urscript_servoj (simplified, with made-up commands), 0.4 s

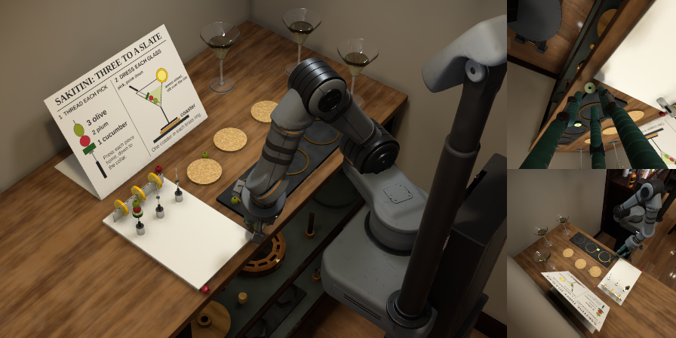R joints 27 -95 27 136 -53 41 111, 386 85 54, 30 -30 -91, 29 93 -21, 38. Torso joints 816. Camera -268 945 1369, 42 -54 -73, -78 -62 1
servoj([0.4754, -1.6656, 0.4708, 2.3699, -0.9238, 0.7178, 1.9400])
rq_move(180)
set_torso([0.816])

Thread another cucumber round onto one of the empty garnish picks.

servoj([0.5750, -1.7221, 0.5649, 2.3677, -1.0820, 0.6210, 2.0559])
